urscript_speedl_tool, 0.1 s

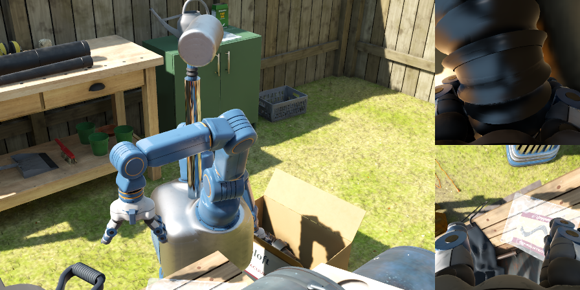R -204 781 979, 0 100 0, 99 0 15, 115, tips 0 -72 116, 15 70 117, -15 70 117. L 204 1597 1910, 18 98 5, -93 18 -32, 97, tips 0 60 116, 14 -62 116, -15 -58 117. Camera 1805, 0 47 88, 100 -1 0

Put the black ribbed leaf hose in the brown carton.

speedl(in_tool([0.000, 0.000, 0.000, 0.00, 0.00, 0.00]), a=5) # right
rq_move(0) # right
set_thumb([0.000, 0.000, 0.000]) # right
set_index([0.000, 0.000, 0.000]) # right
set_middle([0.000, 0.000, 0.000]) # right
speedl(in_tool([0.008, -0.019, -0.075, 0.00, 0.00, 0.00]), a=5) # left
rq_move(0) # left
set_thumb([0.000, 0.070, -0.020]) # left
set_index([0.000, -0.021, 0.000]) # left
set_middle([0.000, -0.065, 0.001]) # left
